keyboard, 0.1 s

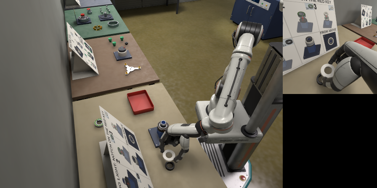R 118 835 505, -27 91 -31, -77 -1 64, 33, tips 21 30 176, 22 104 178, 9 64 89, -14 60 80, -31 60 73. Base. Camera 904, -1 67 74, 100 2 0

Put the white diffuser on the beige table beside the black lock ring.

> d1 f10 s5 q2 x15
